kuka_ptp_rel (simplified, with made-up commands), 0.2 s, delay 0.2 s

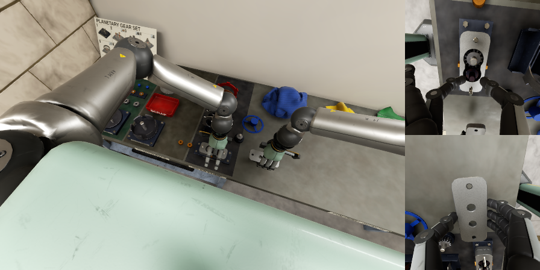R joints 80 35 -115 104 -62 -16 -24, 446 -174 935, 1 0 -100, -100 -1 -1, 53, tips 0 -37 145, 23 34 147, 0 34 147, -23 34 147. L joints 79 17 -113 101 -65 -16 -7, 419 52 935, 0 -1 -100, 100 2 0, 25, tips 0 23 144, 23 -101 130, 0 -20 145, -23 -102 130. Torso joints 930. Base. Head 19 62. Camera 117 20 1637, 44 15 -88, 33 -95 0

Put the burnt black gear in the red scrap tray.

R: PTP_REL {A1 -0.01, A2 -0.03, A3 0.00, A4 -0.05, A5 0.01, A6 0.01, A7 -0.02}
R: GRIP(38.1)
L: PTP_REL {A1 0.07, A2 -0.39, A3 -0.87, A4 -0.48, A5 0.91, A6 0.15, A7 -0.10}
L: GRIP(16.7)
L: SET_thumb({thumb_x 0.0, thumb_y 1.7, thumb_z 0.3})
L: SET_index({index_x 0.0, index_y -1.3, index_z -1.1})
L: SET_middle({middle_x 0.0, middle_y -3.3, middle_z 1.1})
L: SET_ring({ring_x 0.0, ring_y -1.5, ring_z -0.6})
